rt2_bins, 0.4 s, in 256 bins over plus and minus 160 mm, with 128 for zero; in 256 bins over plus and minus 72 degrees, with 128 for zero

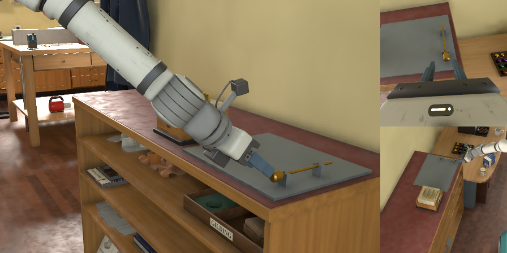R 662 -412 59, 76 -14 -64, -19 -98 -2, 43. Base. Camera 51 -933 354, 62 74 -27, 76 -65 0

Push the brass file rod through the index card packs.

0 128 124 127 127 128 131 154 128 128 128
